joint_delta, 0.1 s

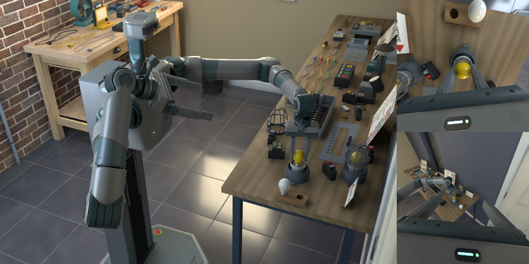R joints 80 60 -6 133 -72 90 48, 422 -247 556, 62 65 -43, 62 -75 -23, 128. L joints 83 36 -86 92 -96 91 -20, 653 210 99, 0 1 -100, -97 -26 0, 44. Torso joints 750. Base. Camera 883 -1273 1155, -36 77 -53, 92 40 -4

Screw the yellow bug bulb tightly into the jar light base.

R500501501500501500500500 L504499490502502492139493 B500500500
